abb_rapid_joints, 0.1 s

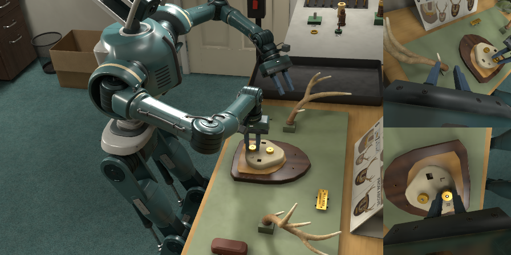R joints 80 18 -98 99 -101 80 168, 404 -16 84, 0 0 -100, -100 -8 0, 24. L joints 60 72 -72 117 -101 41 -1, 482 225 169, 49 -49 -72, -70 -71 1, 33. Torso joints 425. Base. Camera 682 -1246 1118, -30 75 -60, 95 30 -10
T_ROB_R: MoveAbsJ [80.2,18.0,-98.4,98.6,-100.9,80.1,167.5], vmax, fine, tool0;
T_ROB_R: g_MoveTo 24.2;
T_ROB_L: MoveAbsJ [60.1,72.5,-71.6,117.0,-101.2,40.7,-1.4], vmax, fine, tool0;
T_ROB_L: g_MoveTo 32.6;
Set_torso [425.4];
Set_base [0.0,0.0,0.0];

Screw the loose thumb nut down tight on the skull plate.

T_ROB_R: MoveAbsJ [80.8,17.6,-99.1,98.1,-100.1,80.0,154.4], vmax, fine, tool0;
T_ROB_R: g_MoveTo 39.2;
T_ROB_L: MoveAbsJ [60.1,72.5,-71.6,117.0,-101.3,40.7,-1.3], vmax, fine, tool0;
